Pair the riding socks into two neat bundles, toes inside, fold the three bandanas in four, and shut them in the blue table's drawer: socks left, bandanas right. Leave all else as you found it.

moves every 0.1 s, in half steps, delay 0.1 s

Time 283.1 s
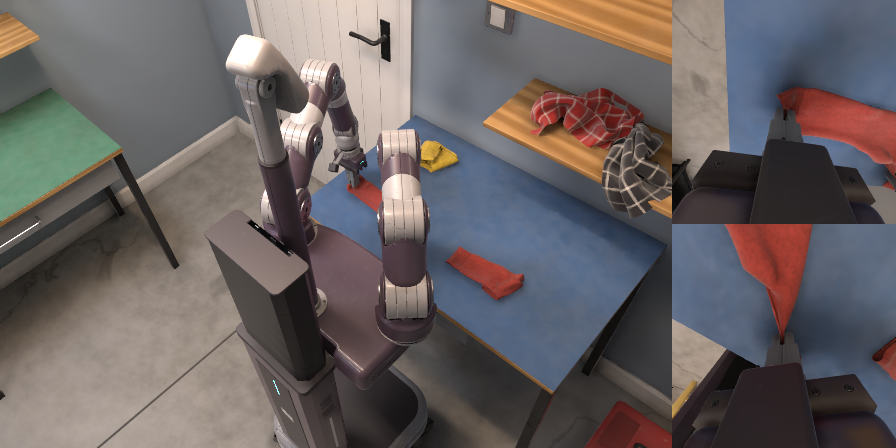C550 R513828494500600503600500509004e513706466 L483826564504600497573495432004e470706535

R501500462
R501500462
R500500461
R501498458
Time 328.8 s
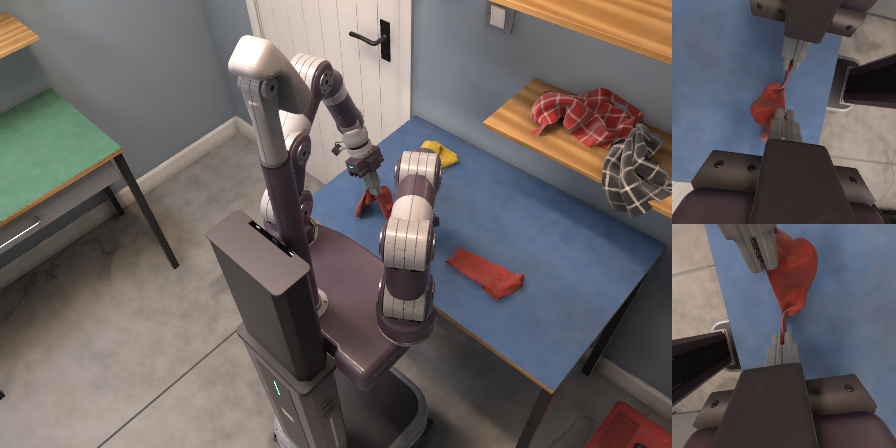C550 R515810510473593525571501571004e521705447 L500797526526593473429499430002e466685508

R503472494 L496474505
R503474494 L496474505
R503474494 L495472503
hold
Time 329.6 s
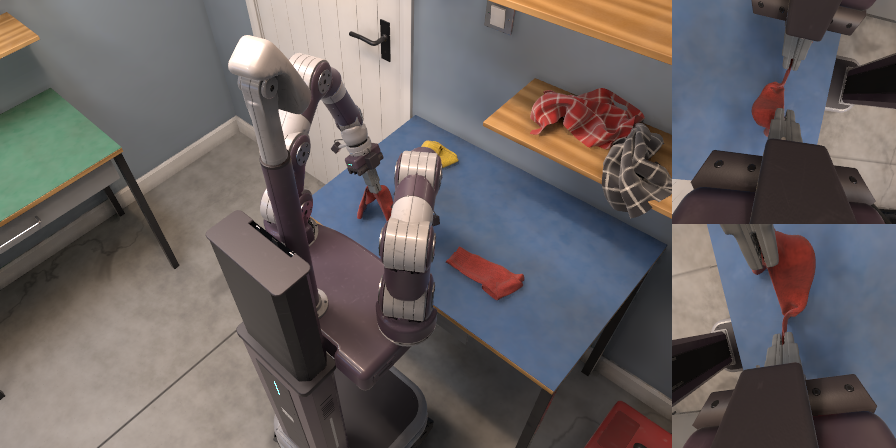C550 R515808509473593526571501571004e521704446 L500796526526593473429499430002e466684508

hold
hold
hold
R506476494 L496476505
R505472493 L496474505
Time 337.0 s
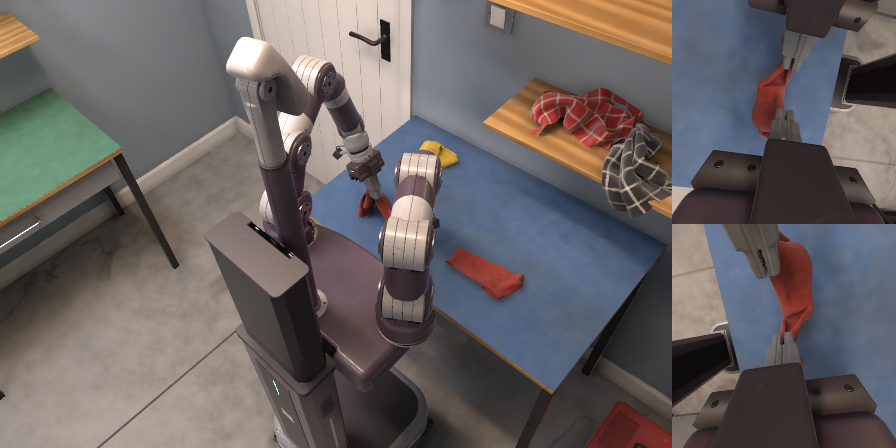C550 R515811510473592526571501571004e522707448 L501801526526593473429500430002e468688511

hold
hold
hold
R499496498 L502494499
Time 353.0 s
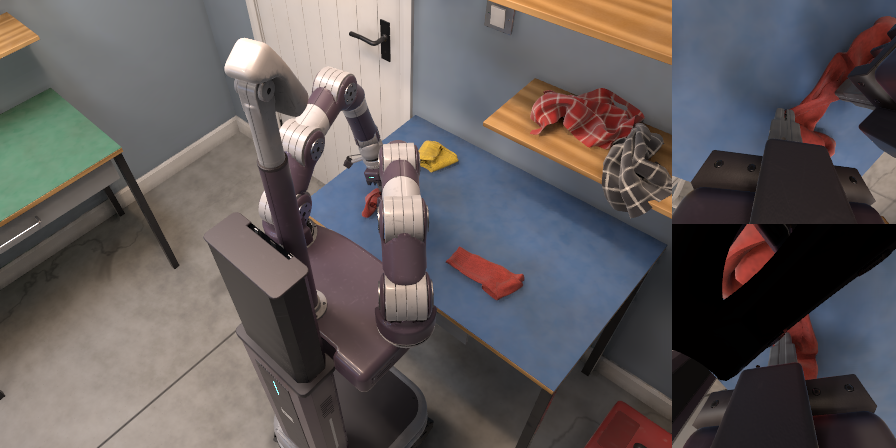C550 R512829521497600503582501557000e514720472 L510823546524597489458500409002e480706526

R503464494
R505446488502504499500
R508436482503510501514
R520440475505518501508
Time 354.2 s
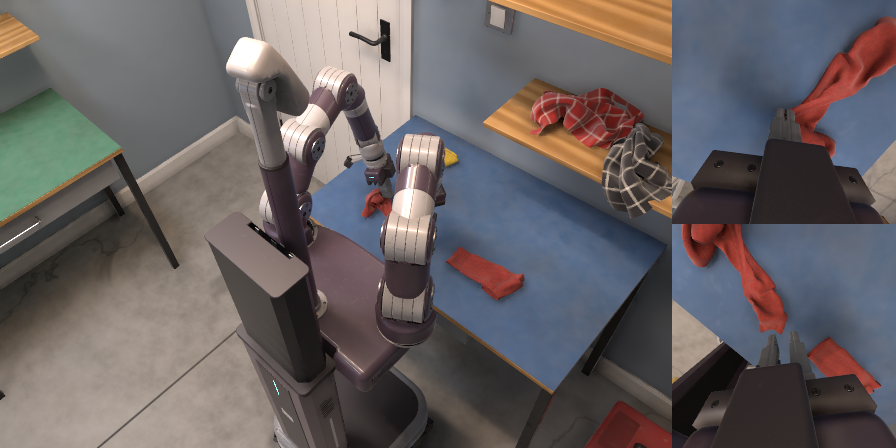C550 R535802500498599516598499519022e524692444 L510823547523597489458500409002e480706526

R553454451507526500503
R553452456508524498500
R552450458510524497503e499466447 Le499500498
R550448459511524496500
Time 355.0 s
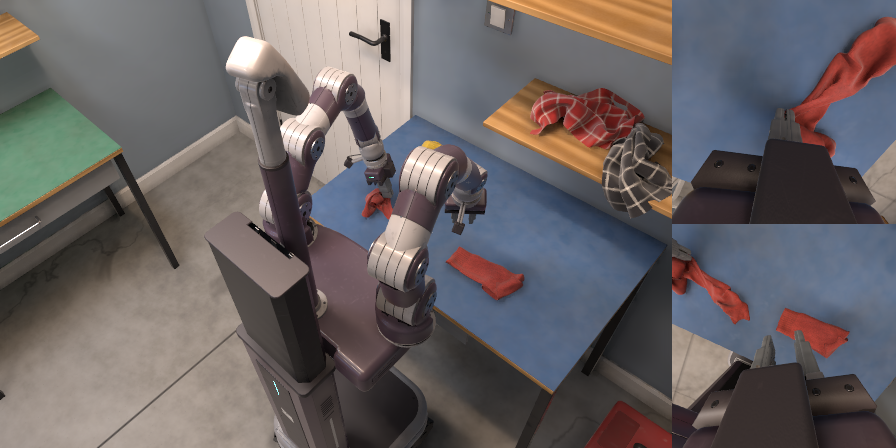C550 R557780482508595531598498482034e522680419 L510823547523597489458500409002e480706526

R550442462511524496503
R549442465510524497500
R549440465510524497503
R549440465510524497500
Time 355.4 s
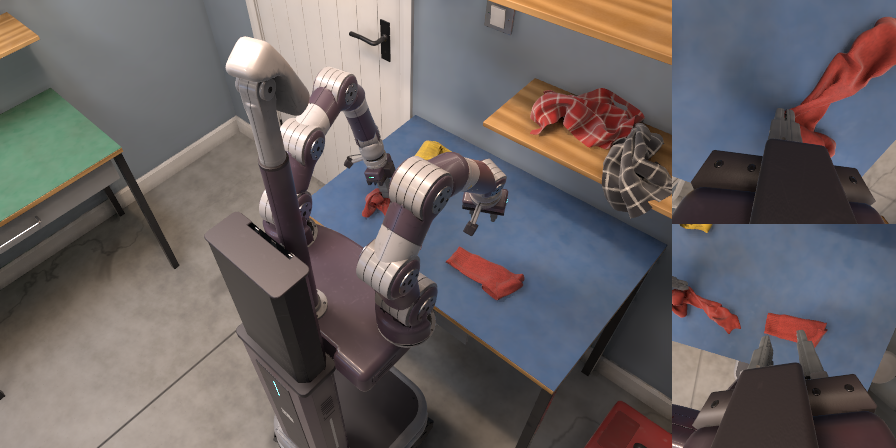C550 R568768474516591537593498464040e517677411 L510823546523597489458500409002e480706526

R548440467511524496500
R549438469513524495500
R549436469514526492500
R549434474515526489500
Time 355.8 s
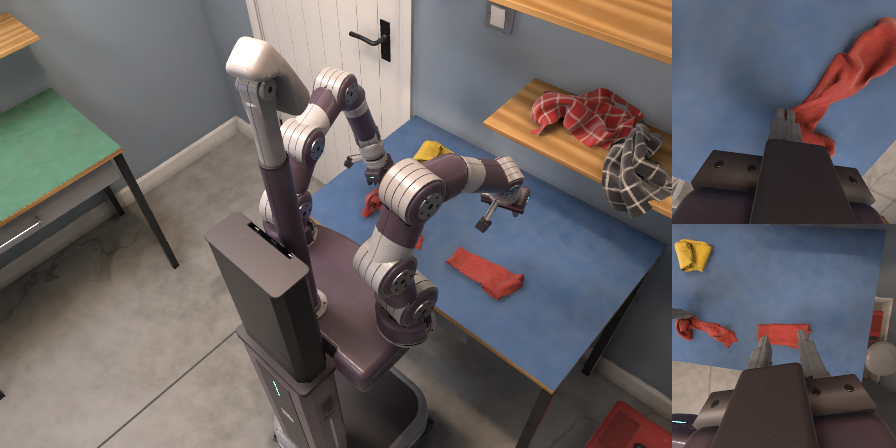C550 R579755468526587542586500448040e513674407 L510823547523597489458500409002e480706526

R549434476514524488500
R545438478514522488500
R540444481512520489500
R531456486509516492500
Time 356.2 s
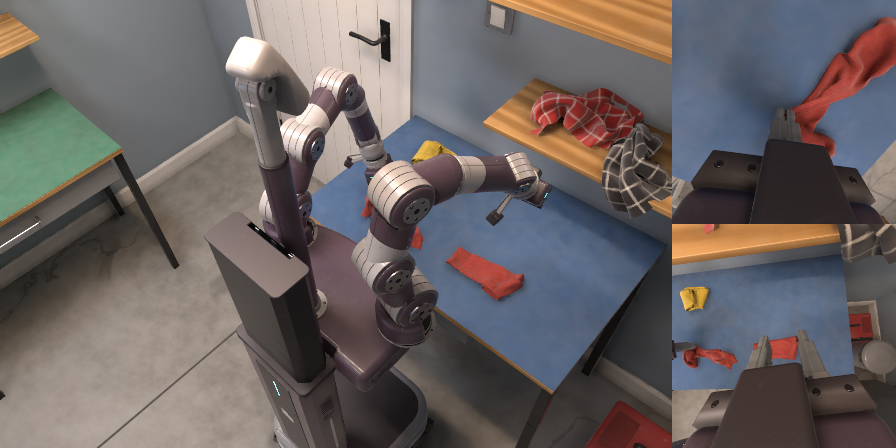C550 R589741463540579546575500434040e509672405 L510823546523597489458500409002e480706526

R521470492506510494500
R509484495502506496500
hold
R499498498
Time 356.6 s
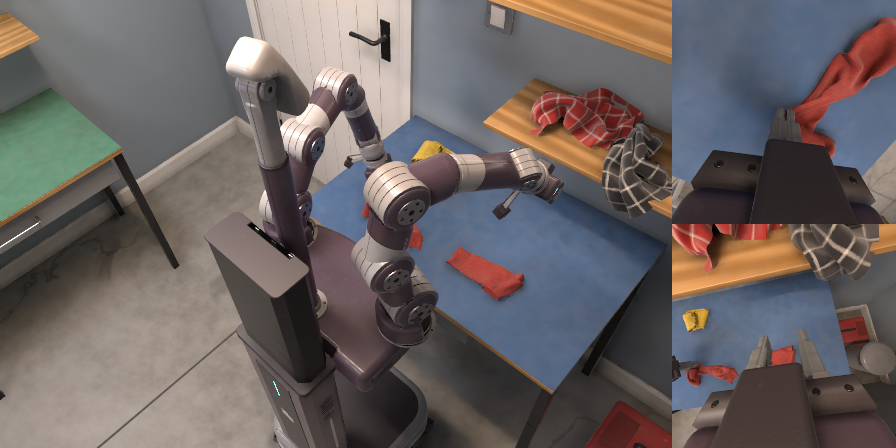C550 R593736462546576546571500429040e508672405 L510823547523597489458500409002e480706526

hold
R500498500500500500503
R508490509
R516480519502502499490e517490509
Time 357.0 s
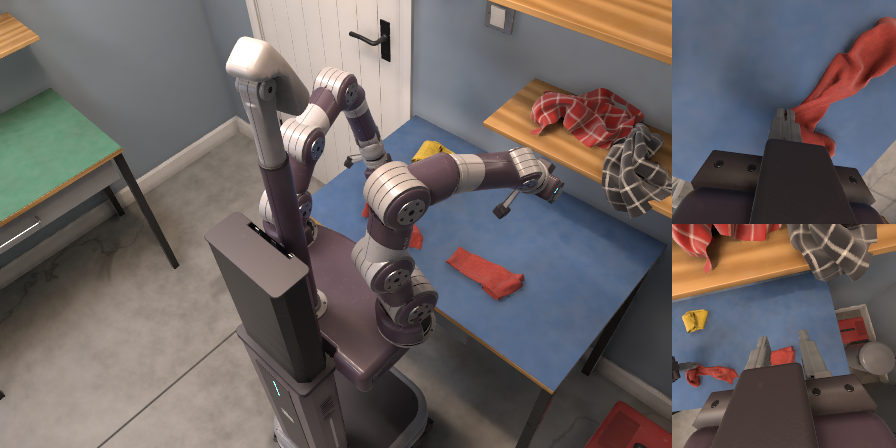C550 R594735463546576546571500429043e509672405 L510823546523597489458500409002e480706526

R525474527502504496500
R532472535504504495494
R536474539504506495500
R538474538504506495495
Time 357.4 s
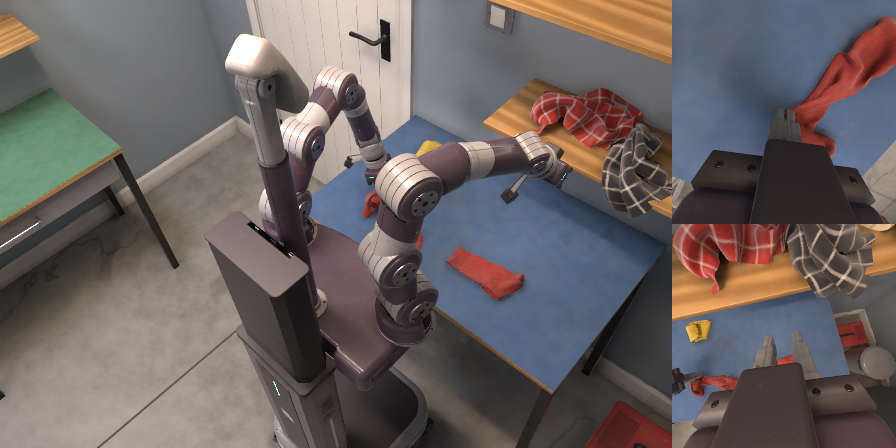C550 R600730469549575546569500427026e513671407 L510823546523597489458500409002e480706526

R535478537504504495500
R534482536504504495494
R534486536504506495500
R535488533504506495495
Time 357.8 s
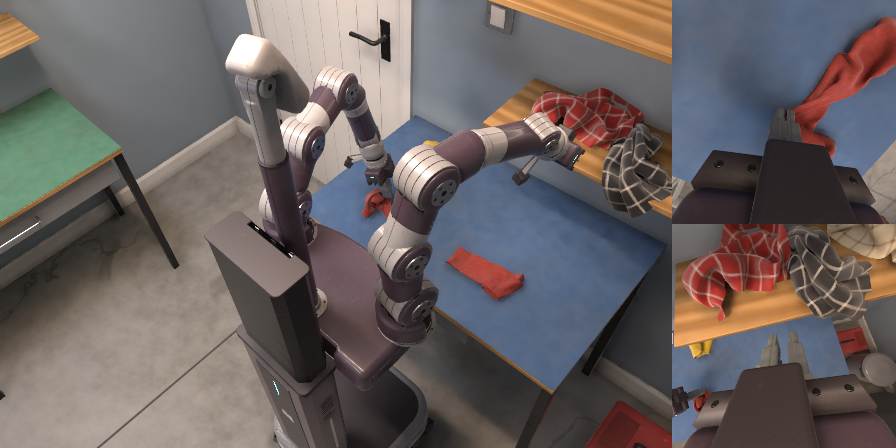C550 R609726478553572545565500424015e522671414 L510823546523597489458500409002e480706526

R533490534504504495500
R533494534504504495497
R536496534504506495500
R536496535504506495495
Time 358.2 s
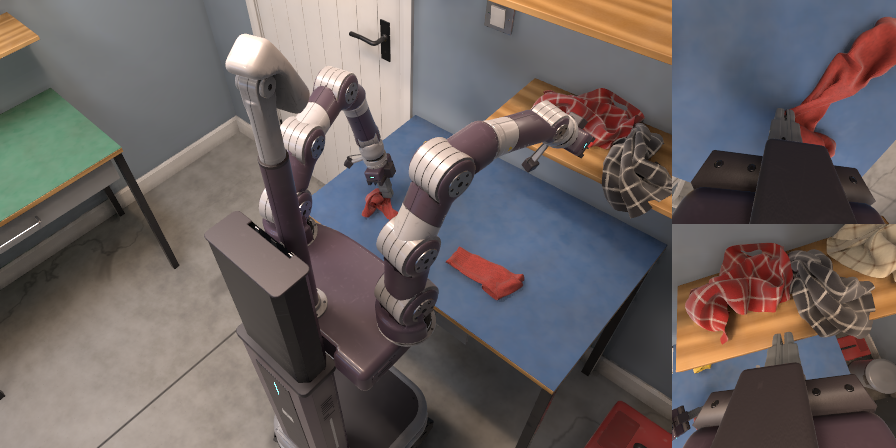C550 R617725486556569545562500422004e530673419 L510823546523597489458500409002e480706526

R535496533504504495500
R535498533502504496500
R538504533
R541510534
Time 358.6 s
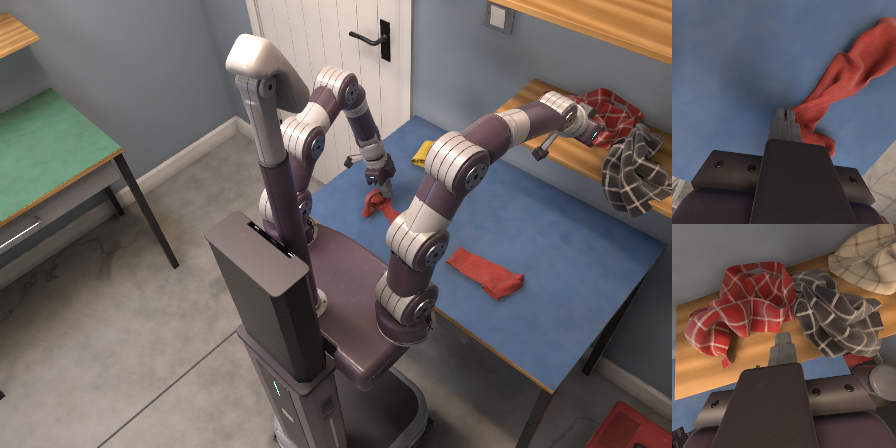C550 R625725494559568544560500420000e537676426 L510823546523597489458500409002e480706526

R541518534
R536526530
R526530522
R518534515
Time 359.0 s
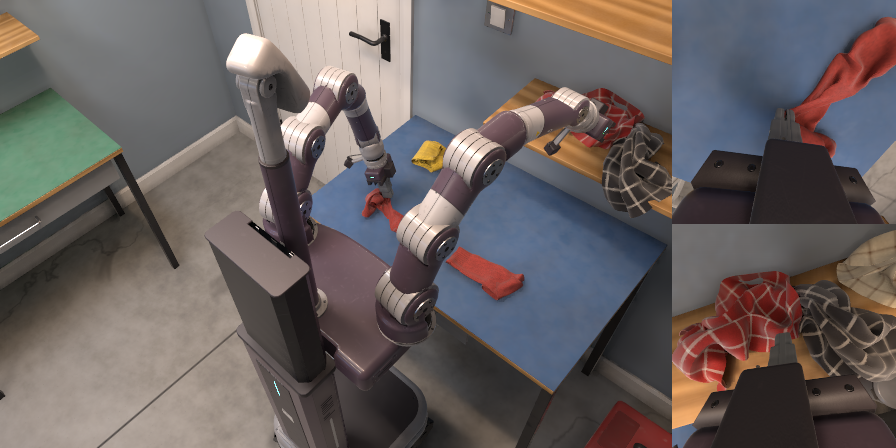C550 R634731501559568544560500420000e545682432 L510823547523597489458500409002e480706526

R509538508
R505538504
R501532502
R499522498
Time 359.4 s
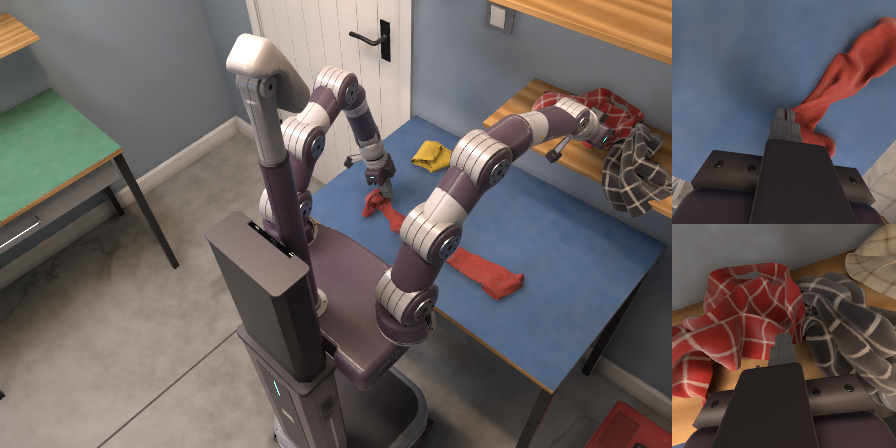C550 R635739503559567544560500420000e548684435 L510823547523597489458500409002e480706526

R498510497
hold
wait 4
R497500499
hold
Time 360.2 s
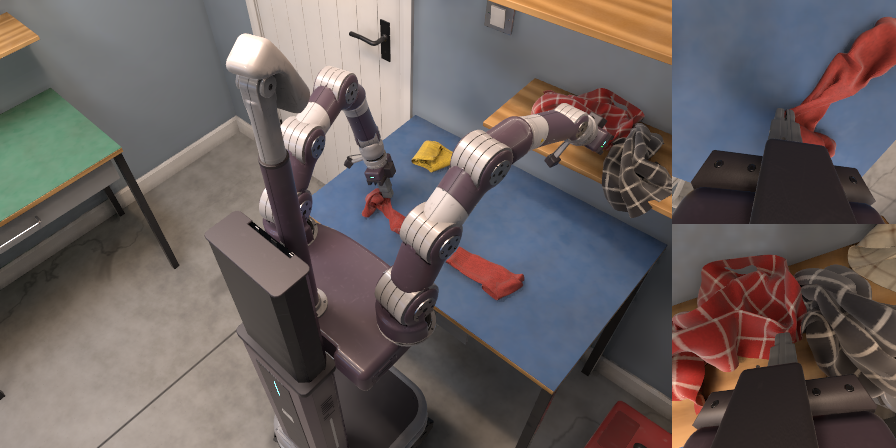C550 R635741502559567544560500420000e548685435 L510823547523597489458500409002e480706526

hold
hold
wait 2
R492480493
R487460485
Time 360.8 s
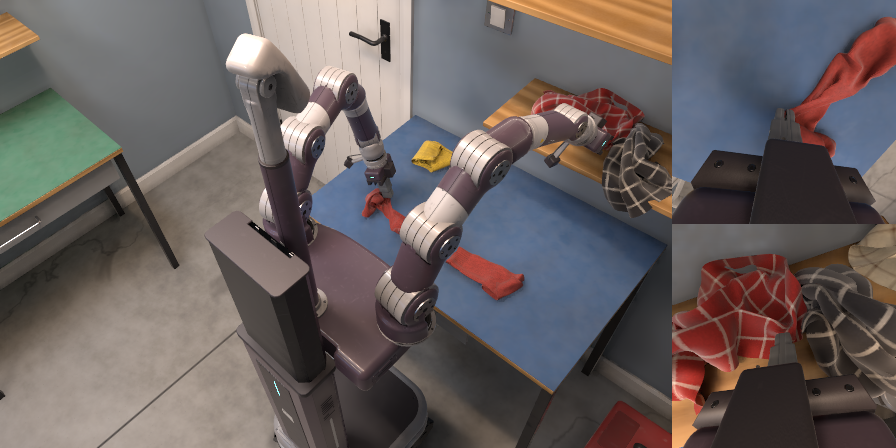C550 R635739502559567544560500420000e547684434 L510823547523597489458500409002e480706526

R480444474502500499500
R480434470
R485440470
R493452472
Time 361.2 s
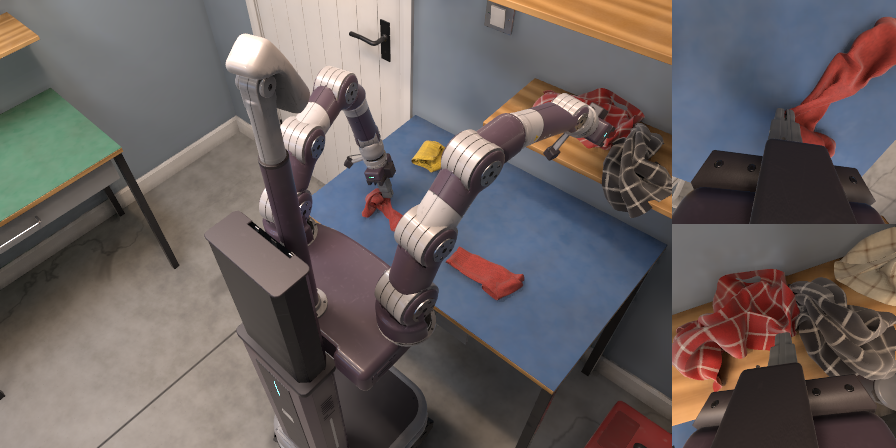C550 R631727496560566545560500420000e542679429 L510823546523597489458500409002e480706526

R507472475500502500500
R516486477499504498500
R530496471500508500500
R541498463500512500500
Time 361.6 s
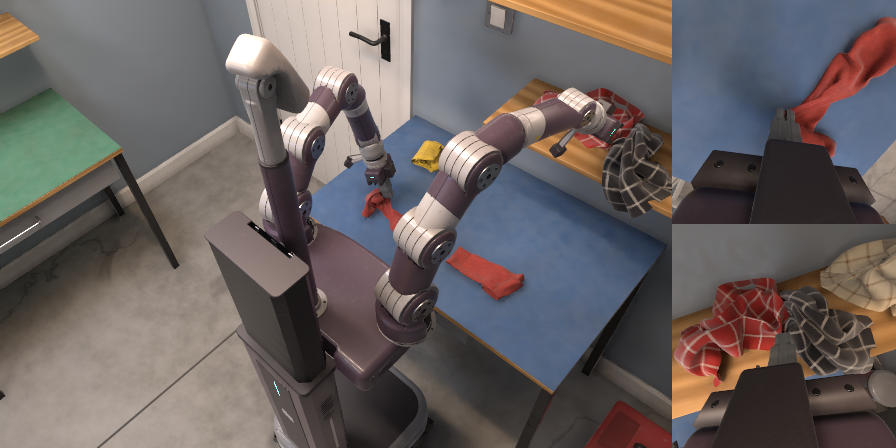C550 R635723491561567543557500418000e542678427 L510823547523597489458500409002e480706526

R550498455500512500500
R558500448500510500500
R560500449499510498500
R561500450499512498500
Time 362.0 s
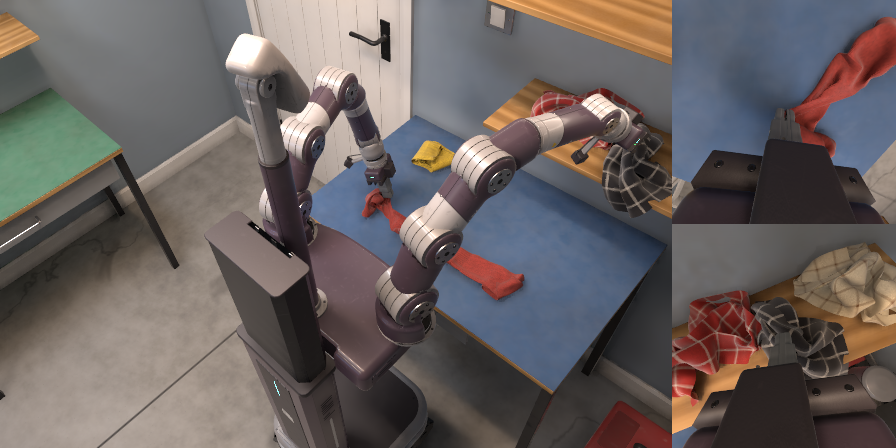C550 R647724481564567538551500414000e549681426 L510823546523597489458500409002e480706526

R557502455500512500500
R551502464502512499500
R542504473501510497500
R535510484499506498500
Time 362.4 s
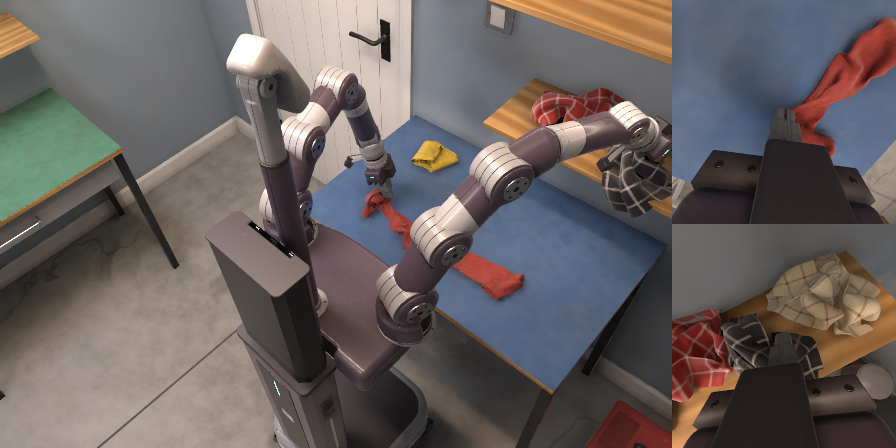C550 R659725473567567533544500410000e557686426 L510823546523597489458500409002e480706526

R531526494
R530542499
R528550505
R523550508
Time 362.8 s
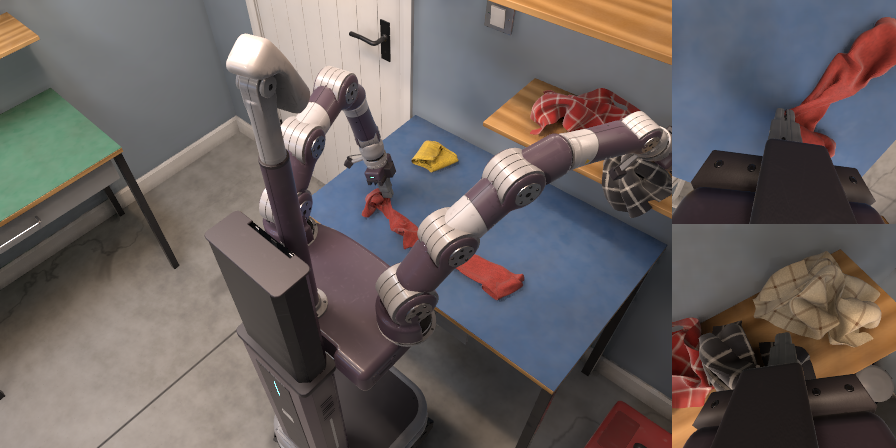C550 R666733473567567532543500410000e563691427 L510823546523597489458500409002e480706526

R514540508
R507526505
R501512502
R498502501
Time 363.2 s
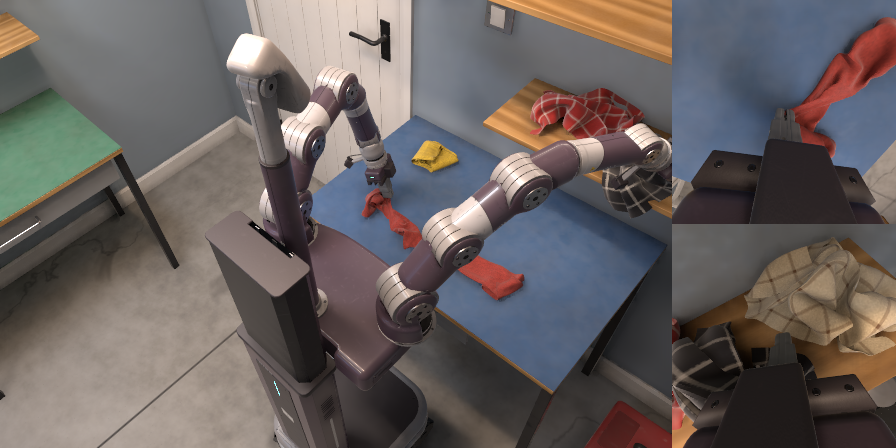C550 R669740474567567532543500410000e566695429 L510823546523597489458500409002e480706526

hold
hold
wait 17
R494482497 L498498497502500499514
R491466496 L500498493502500499540
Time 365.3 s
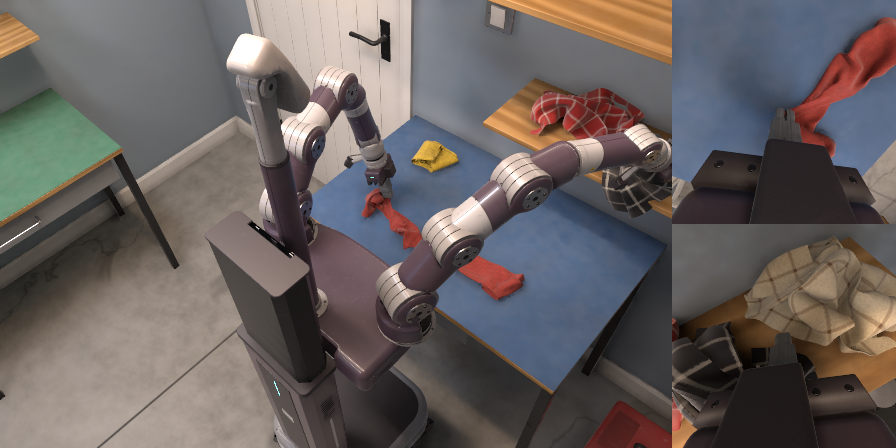C550 R669739474567567532543500410000e566694428 L510823546524597489458500409014e480706526

R483454491 L499496491500500500530
R474448487 L495492491500498500509
R464446482 L492476498500488500500
R455448478 L488456503500478500506
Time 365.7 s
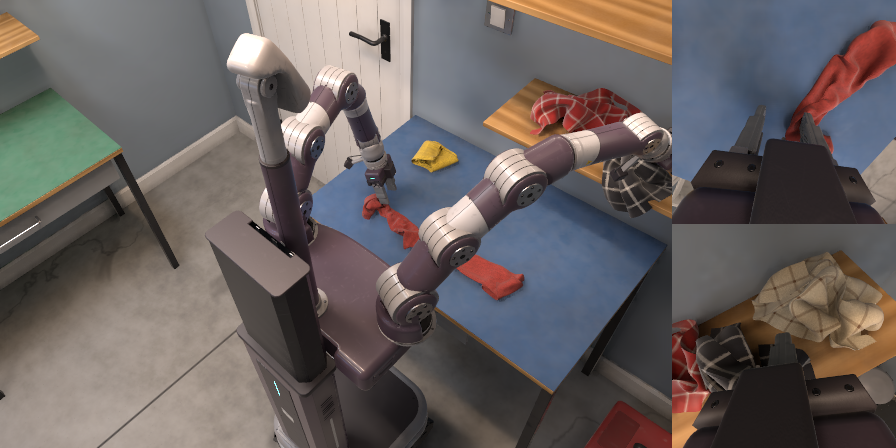C550 R664728472568566532543500410000e560688426 L510821545524597491461501408051e479703524

R445454469 L483432510500474500500
R439460463500502500514 L477416516500472500503
R442474460500502500507 L472418519500472500500
R445488458499500503500 L469430518498472501500
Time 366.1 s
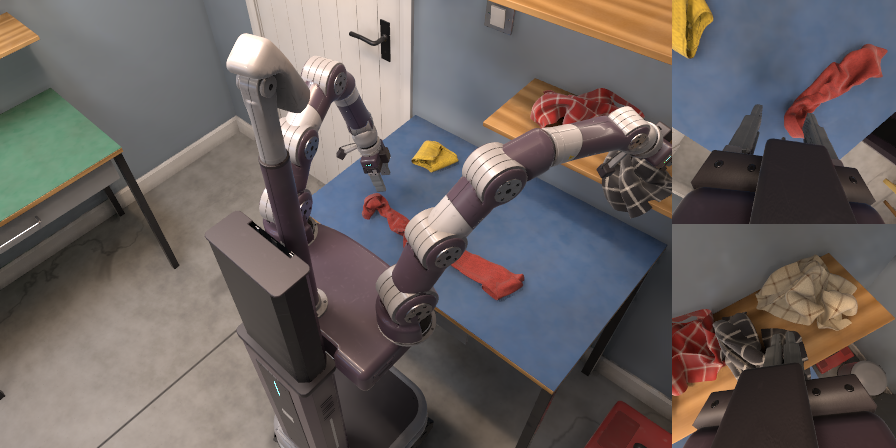C550 R652720464568566531542500409006e548679420 L505805548526597496481501402060e471691518

R448500454498500504504 L464442518498472501500
R450506450498500504510 L457448518498470501500
R449508448 L447450517500470500500
R447508445500500504506 L440452516500470500500
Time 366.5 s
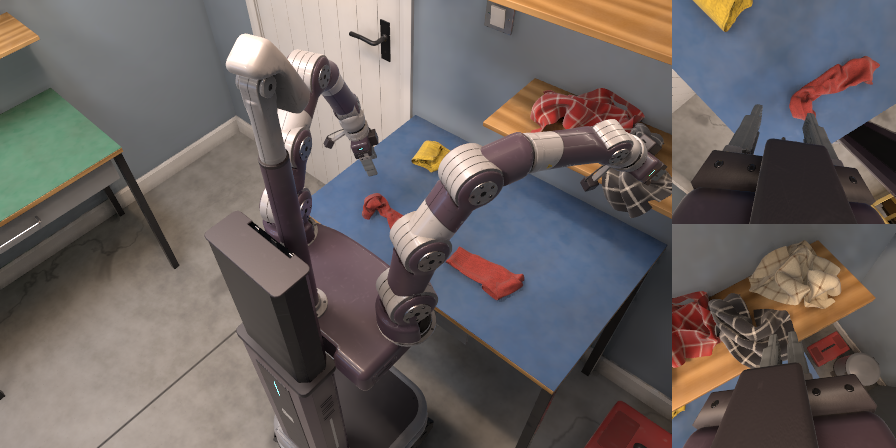C550 R641721454567567531542500409014e537674414 L496793552526596502504501400060e463683512

R447512445499500505500 L438454517500470500500
R450514446498500504506 L437456518498470501500
R451516447498502504500 L435458519498470501500
R454518448498502504506 L436460521498470501500
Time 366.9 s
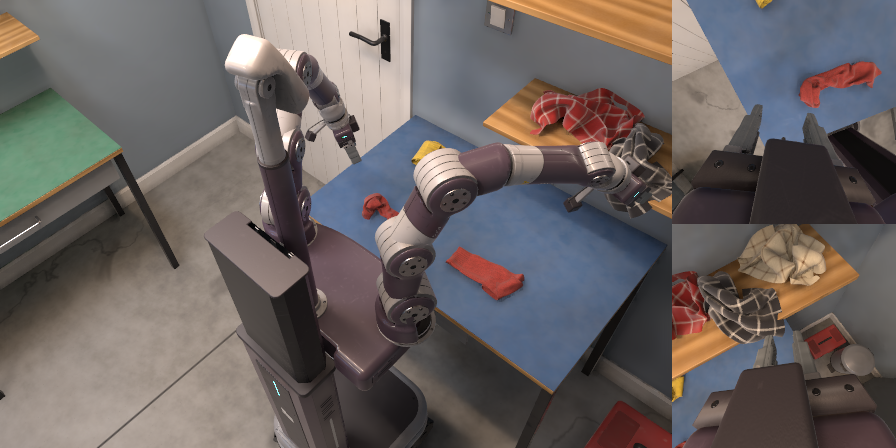C550 R631724442566569530542500409026e526672410 L482783556526596507526500404060e455678506

R456520447499500505500 L440458523501470502500
R458522448498500508509e469488490 L444456523501470502500e488494486
R462530446494500513500 L446458527498472501500
R465538444491500517509 L447458528498472501500
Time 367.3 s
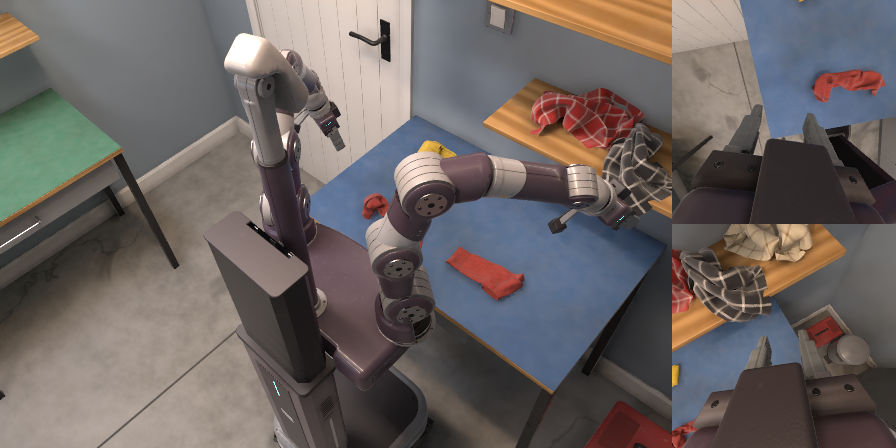C550 R622729431562573529542500409041e519670407 L470774561524596512547500412060e450675501

R470548441490500519500 L450458529501472502500
R477552440491500521507 L451458531501474502500
R482554441490500519500 L454462529501476502500
R486550448491502517503 L459468526500478500500
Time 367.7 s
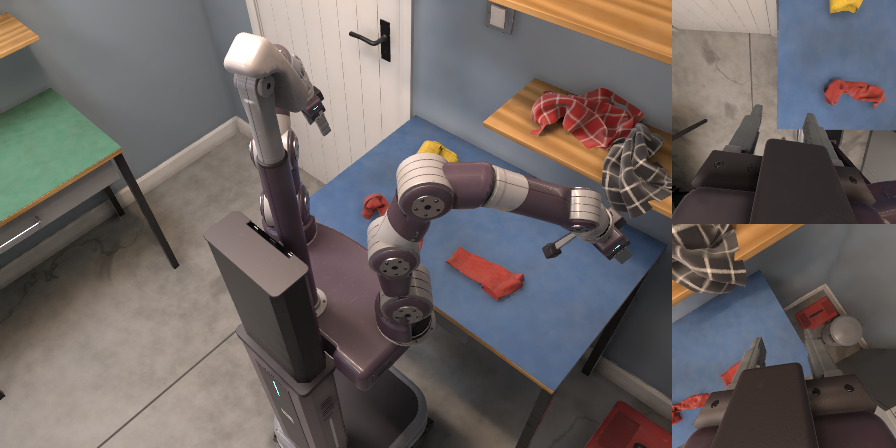C550 R616740418551582524542500409057e521671406 L459766567520596517563500423060e446673499

R490540459494502513500 L471474522500482500500
R493528472496500509500 L480484514499488503500
R496514486 L491492508
R500504496 L497496502500498500500
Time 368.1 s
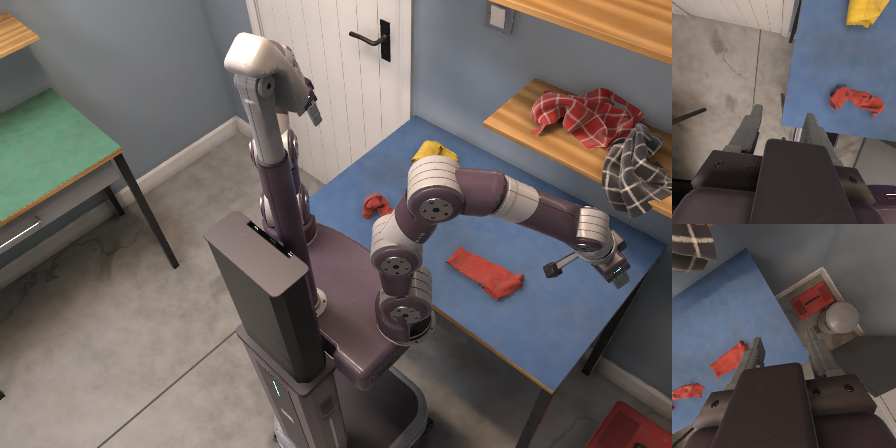C550 R615746412546586522542501409060e524671406 L455762571518597518571500429060e445673500

hold
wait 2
R499500498
L500500500
L500502500
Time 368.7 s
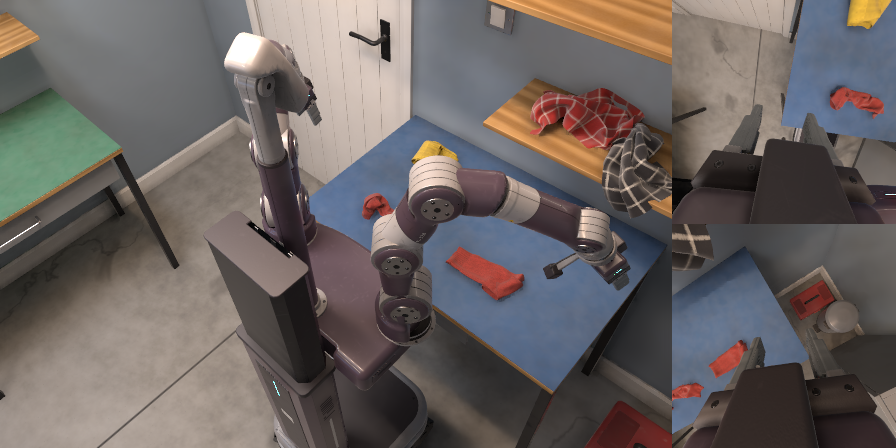C550 R615746412546586521542500409060e524671406 L455762571518597519571500429060e445673500

hold
L499500498
hold
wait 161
R487506510499502503500
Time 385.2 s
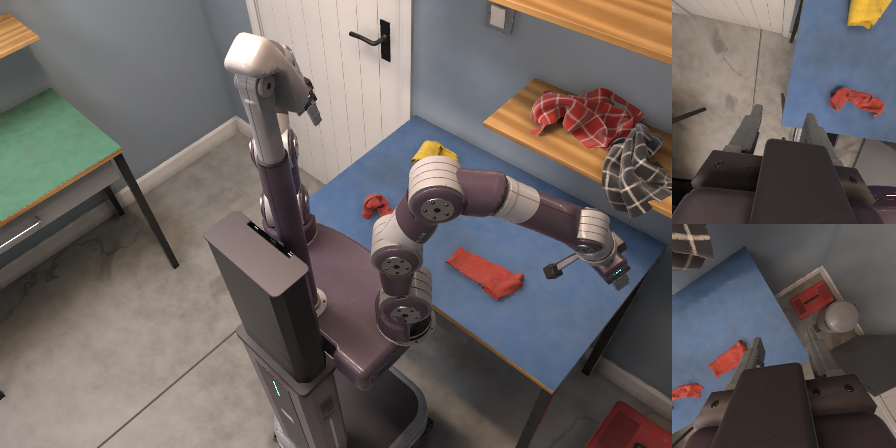C550 R615746412546586521542500409060e524671406 L455762571518597519571500429060e445673500

R474516522499504503500
R459526533499506505500
R450530541499506505503
R447534544500508507500e475490505 Le500502500
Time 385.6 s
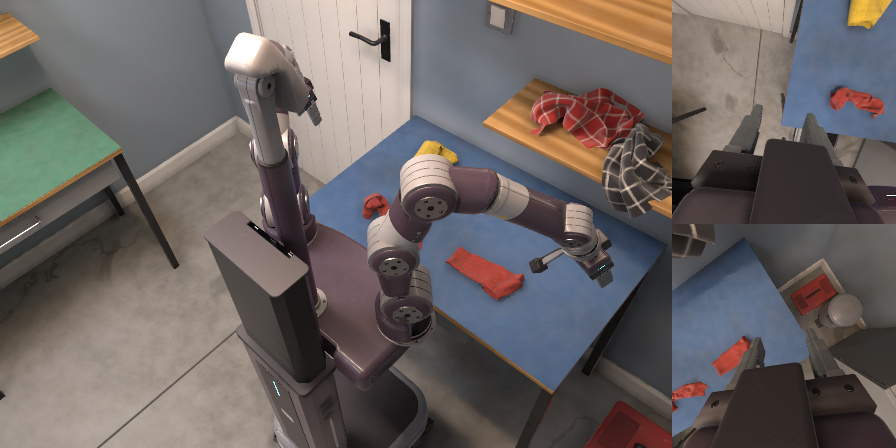C550 R607751419544588518538500407063e519671407 L455762571518597519571500429060e445673500

R447536544500508507495
R447536544500506507500
R447536544500506507500
R447534544500506507500
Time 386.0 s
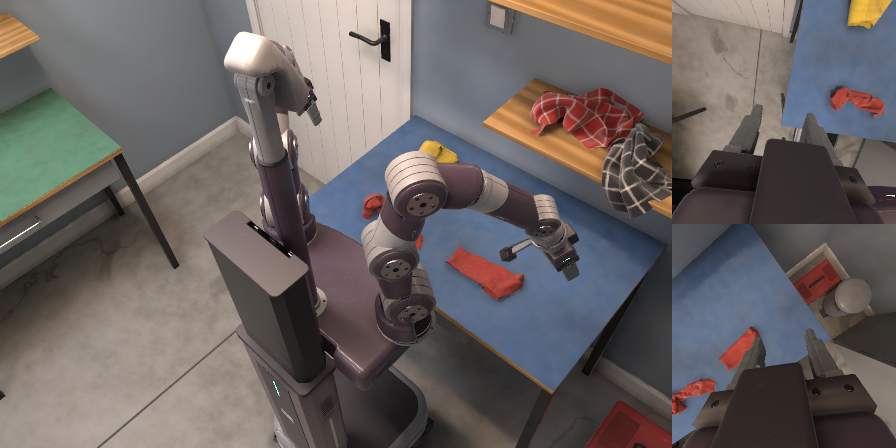C550 R596759429541590515532501405058e515670407 L454762571518597519571500429060e445674500

R447536544501508509500
R448536546501508509500
R448536546500506507500
R448536546500506507503
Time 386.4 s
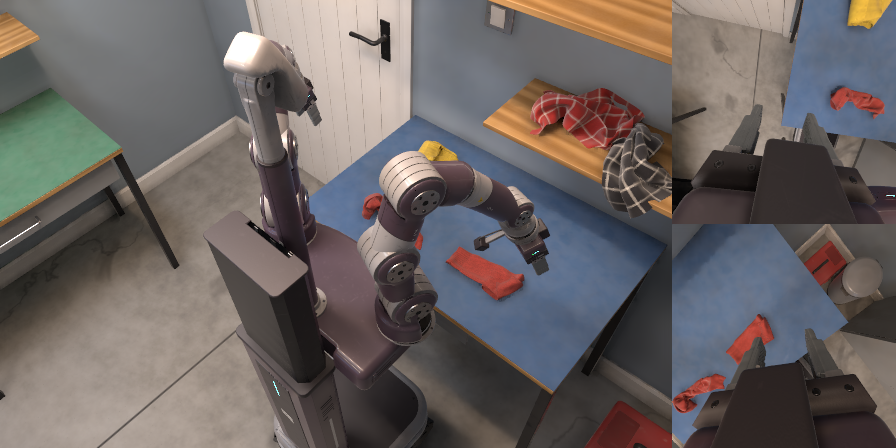C550 R584767439537592512527502404058e515670408 L454762571518597519571500429060e445674500

R448538546500508507500e515500514 Le500502500
R448538546500508507495e517502518
R449538548502506508494e518506522
R449538548502506508500e518510527
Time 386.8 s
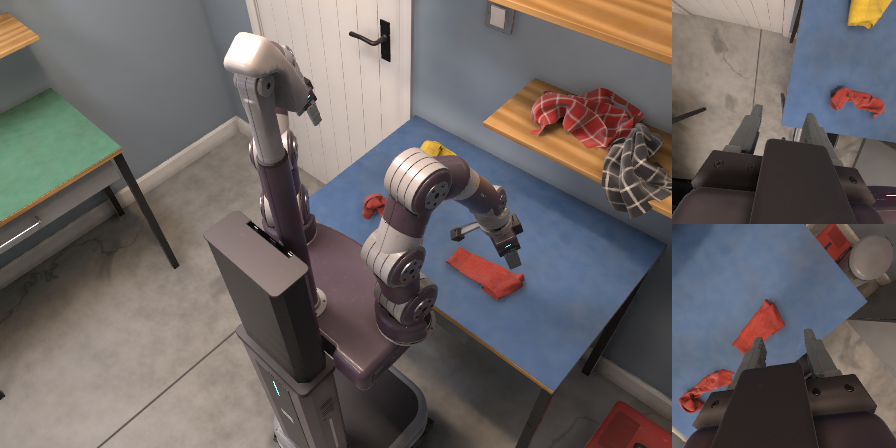C550 R573776449533594509521502402055e518671412 L454762571518597519571500429060e445674499

R448538546501508509500e517512534 Le498496501
R449538548501508509500e516514539
R448538551502508508500e514514545
R447536552502508508503e512514549
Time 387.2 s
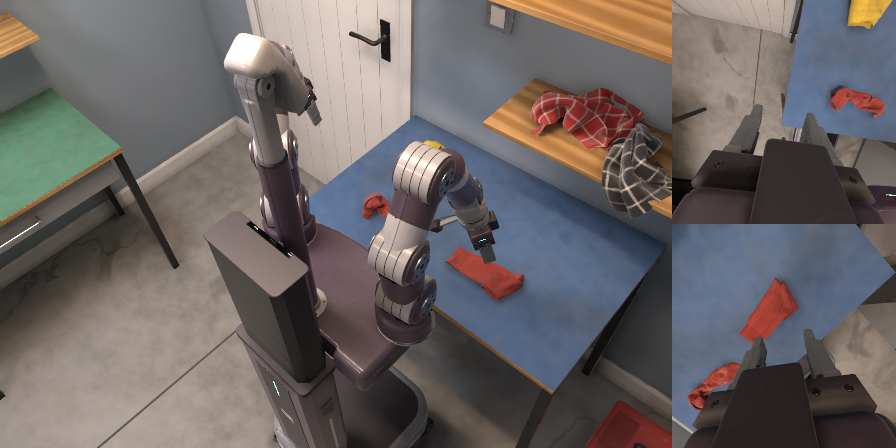C550 R562784460529595507515503401055e521674420 L454762571518597519571500429060e445674499

R445536553502508508500
R443536554502508508497
R443534554502508508494
R444534555502508508500
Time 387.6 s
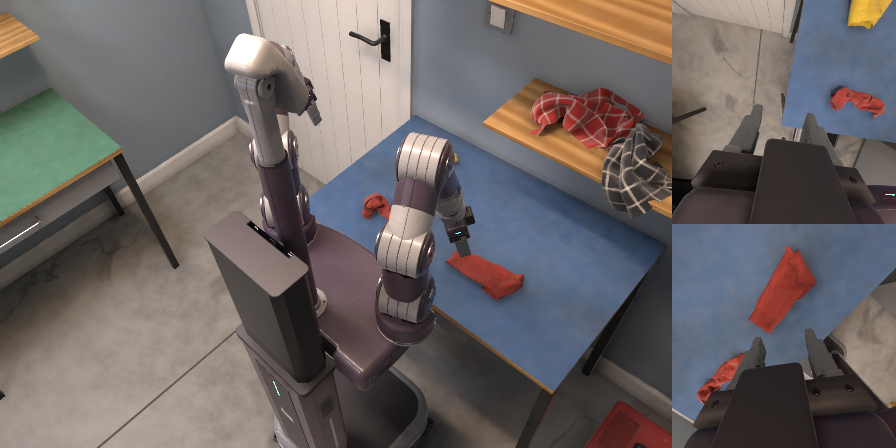C550 R550791472525597506508504400052e522678431 L454762571518597519571500429060e445674499

R444536555502510508500
R445536553502510508500
R447538549503508510500
R451540547505508509500
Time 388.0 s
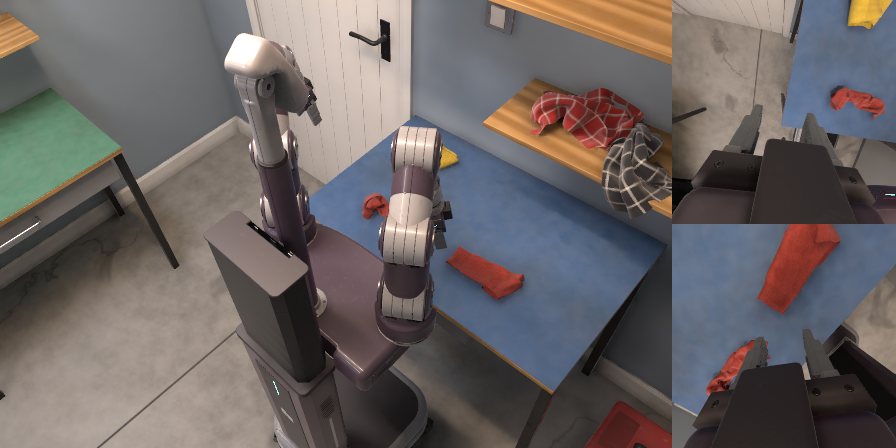C550 R537799483520598505501505400052e519684444 L454762571518597519571500429060e445674499

R456540544504508507503
R460544539502508508500
R464548534502508508496
R470552529501506506500
